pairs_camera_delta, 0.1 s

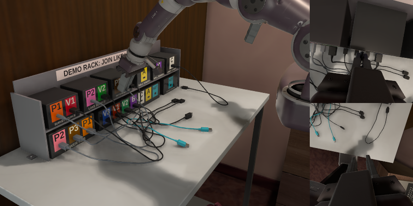R 356 -242 1125, -29 87 41, 20 -36 91, 29. L -114 -57 1072, -38 73 56, 54 -32 78, 10. Base. Camera 490, 1 -93 -38

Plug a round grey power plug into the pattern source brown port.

R: position x=-1 y=+0 z=+0 | L: position x=-11 y=-4 z=+6 rotation rx=+0.5 ry=-0.5 rz=+1.0 grip=-10 | base forward=+0 left=+0 turn_left=+0.0
